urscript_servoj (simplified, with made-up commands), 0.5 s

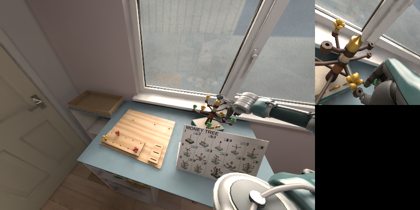R joints 67 117 -86 109 53 -55 80, 299 -640 1146, 5 -3 -100, 39 -92 4, 4, tips 15 33 124, 16 61 125, 7 44 69, -10 42 61, -22 40 55. Torso joints 884. Base. Head -30 40. Camera 124 -50 1616, 66 -38 -64, -50 -87 0
servoj([1.1746, 2.0365, -1.4978, 1.9070, 0.9306, -0.9588, 1.3875])
rq_move(245)
set_thumb([0.015, 0.033, 0.124])
set_index([0.016, 0.061, 0.125])
set_middle([0.007, 0.044, 0.069])
set_ring([-0.010, 0.042, 0.061])
set_little([-0.022, 0.040, 0.055])
set_torso([0.884])
set_base([0.000, 0.000, 0.0000])
set_head([-0.5238, 0.6967])

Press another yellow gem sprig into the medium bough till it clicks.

servoj([1.1919, 2.0187, -1.4004, 1.8857, 1.0289, -1.0932, 1.2654])
rq_move(204)
set_thumb([0.015, 0.022, 0.124])
set_index([0.016, 0.071, 0.125])
set_middle([0.007, 0.043, 0.074])
set_ring([-0.010, 0.040, 0.066])
set_little([-0.022, 0.040, 0.057])
set_base([0.000, 0.000, -0.0003])
